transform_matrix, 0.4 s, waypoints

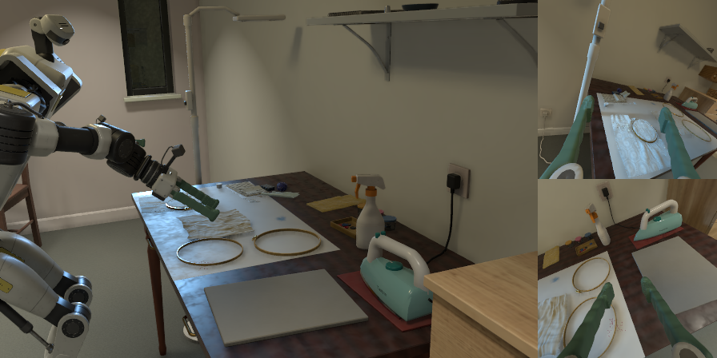R 540 -457 937, 80 -9 -60, -17 -98 -8, 54. L 393 449 951, 93 -35 -7, -33 -92 21, 124. Camera 335 -1779 1379, 25 93 -27, 96 -27 -3
right matrix: 0.578 -0.173 0.798 0.540 -0.166 -0.982 -0.093 -0.457 0.799 -0.079 -0.596 0.937; gripper: 0.054
left matrix: 0.137 -0.334 0.933 0.393 0.168 -0.920 -0.354 0.449 0.976 0.205 -0.070 0.951; gripper: 0.124

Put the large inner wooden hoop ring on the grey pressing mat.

right matrix: 0.616 -0.118 0.779 0.536 -0.095 -0.993 -0.075 -0.404 0.782 -0.028 -0.623 0.860; gripper: 0.032
